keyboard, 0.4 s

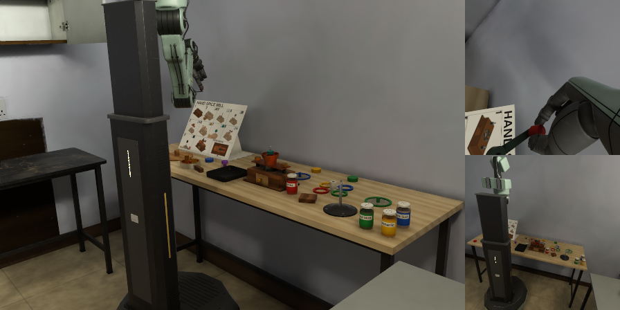R -181 224 2426, 35 94 3, -6 -1 100, 6, tips 23 38 149, 26 72 150, 8 54 76, -13 52 67. Base. Camera 1391, -1 25 97, 100 3 0

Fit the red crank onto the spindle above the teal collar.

> d73 f4 s64 e6 x6 thumb 1 1 0
